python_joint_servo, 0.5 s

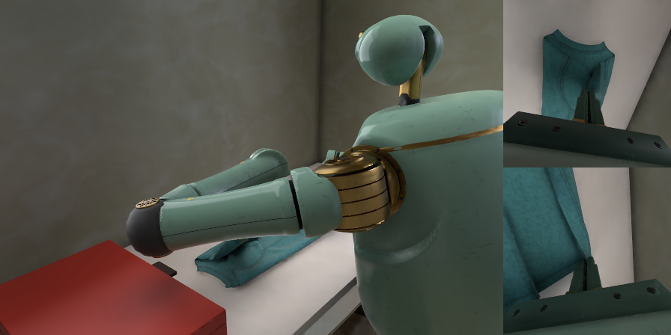R joints 65 40 -72 134 62 -121 30, 492 -137 818, 65 1 -76, 76 0 65, 4. L joints 90 43 -83 139 98 -121 39, 441 144 857, 41 0 -91, 91 -8 41, 2. Torso joints 205. Base. Camera -160 752 1312, 65 -70 -32, -74 -67 -3
right.servo_j([1.129, 0.694, -1.264, 2.346, 1.081, -2.103, 0.525])
right.gripper.move(0.004)
left.servo_j([1.566, 0.746, -1.446, 2.420, 1.703, -2.103, 0.674])
left.gripper.move(0.002)
torso.move(0.205)
base.move(0.000, 0.000, 0.000)

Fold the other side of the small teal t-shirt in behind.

right.servo_j([1.093, 0.700, -1.297, 2.357, 0.988, -2.088, 0.531])
right.gripper.move(0.000)
left.servo_j([1.470, 0.747, -1.512, 2.466, 1.547, -2.103, 0.706])
left.gripper.move(0.000)
